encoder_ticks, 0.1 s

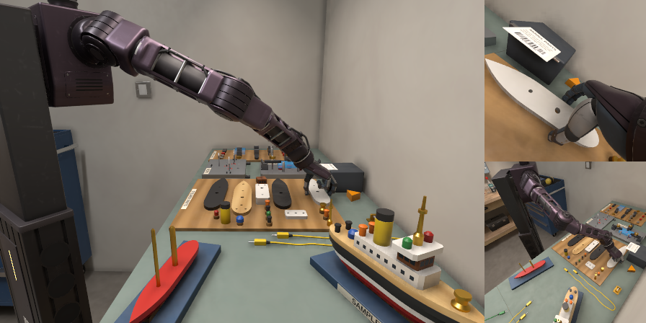R joints 44 55 -69 54 36 -40 83, 523 -506 23, 10 4 -99, 56 -83 2, 59, tips 12 4 104, 20 75 106, 6 75 105, -8 34 56, -18 32 50. Torso joints 805. Base. Camera -312 -830 357, 77 58 -26, 60 -80 -1
2547,2671,1265,2660,2459,1595,2997,59,12,4,104,20,75,106,6,75,105,-8,34,56,-18,32,50,805,0,0,2048

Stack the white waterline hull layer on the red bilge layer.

2547,2670,1265,2660,2459,1595,2997,57,12,6,104,20,73,106,6,72,105,-8,34,55,-17,33,49,805,0,0,2048
